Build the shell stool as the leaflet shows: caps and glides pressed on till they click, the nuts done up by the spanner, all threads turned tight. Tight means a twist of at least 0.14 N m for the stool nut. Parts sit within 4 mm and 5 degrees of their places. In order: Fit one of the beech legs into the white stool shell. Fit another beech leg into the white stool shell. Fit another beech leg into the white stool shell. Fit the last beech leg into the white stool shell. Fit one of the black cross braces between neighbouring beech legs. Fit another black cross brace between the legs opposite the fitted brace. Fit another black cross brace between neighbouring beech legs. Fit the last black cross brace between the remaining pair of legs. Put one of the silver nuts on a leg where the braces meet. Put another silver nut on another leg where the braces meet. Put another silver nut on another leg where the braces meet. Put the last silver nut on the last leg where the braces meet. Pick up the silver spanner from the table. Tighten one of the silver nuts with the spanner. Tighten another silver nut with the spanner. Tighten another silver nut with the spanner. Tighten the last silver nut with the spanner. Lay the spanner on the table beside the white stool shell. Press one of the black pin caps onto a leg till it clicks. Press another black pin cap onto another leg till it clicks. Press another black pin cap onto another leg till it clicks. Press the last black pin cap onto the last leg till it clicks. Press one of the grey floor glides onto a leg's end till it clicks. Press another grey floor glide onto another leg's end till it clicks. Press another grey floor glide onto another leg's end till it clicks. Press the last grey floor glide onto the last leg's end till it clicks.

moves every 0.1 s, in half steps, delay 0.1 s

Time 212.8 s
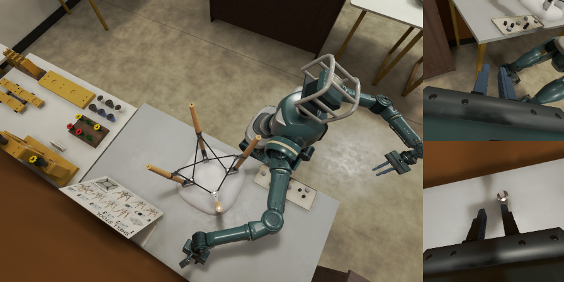C566 R458806233477591466415498552028e544751270 L690793331420548465460499591018e710776420

R492528502
R498508501
hold
R500500500
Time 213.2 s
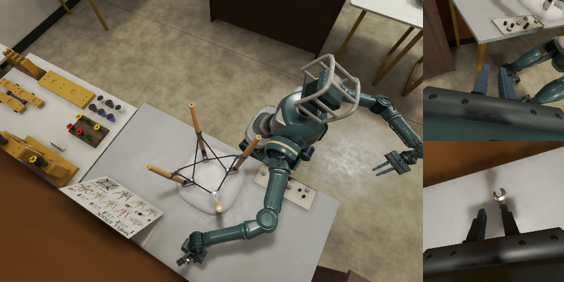C566 R457808233478591466415500553028e542751270 L691793331420548465460499591018e710776420

R498502501
R493510504
R487520510499502498500
R485532513
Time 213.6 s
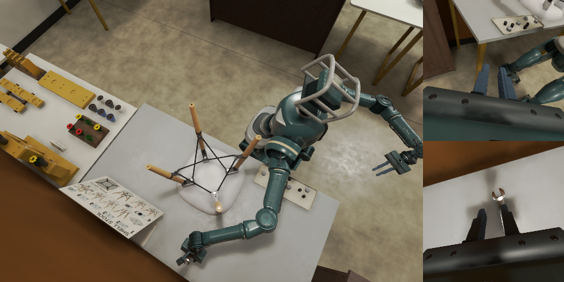C566 R456810234478591466416500554028e540752271 L691793331420548465460499591018e710776420

R483540514
R489534509
R496524505
R500512500
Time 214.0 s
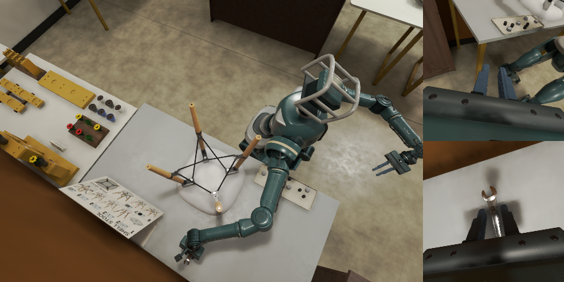C566 R453817236478591466416500554028e537754272 L690793331420548465460499591018e710776420

hold
hold
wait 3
R502498499
hold
